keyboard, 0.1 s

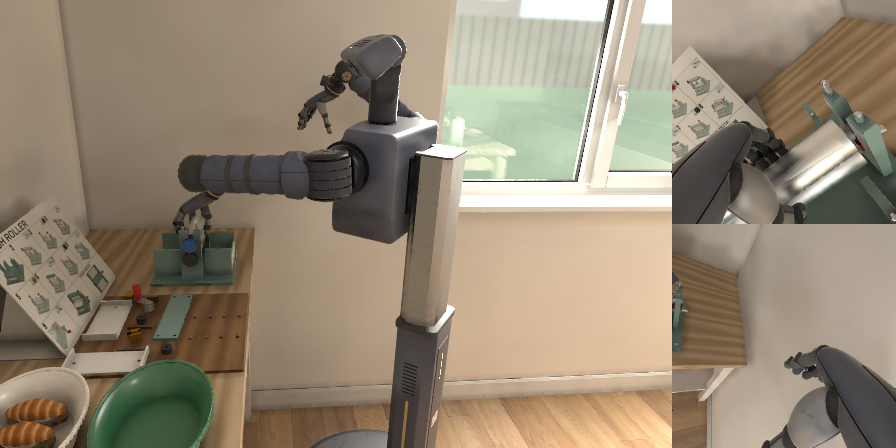R -61 314 1797, 0 100 0, -86 0 50, 96, tips 15 -12 123, 21 106 124, 4 106 125, -13 107 122, -28 104 102. L -419 604 1532, 0 100 -1, 100 0 7, 54, tips 15 -12 124, 21 -81 125, 4 -82 126, -13 -82 122, -28 -84 109. Base. Camera 731, 1 34 94, 100 -4 0

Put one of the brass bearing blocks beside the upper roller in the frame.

L> r6
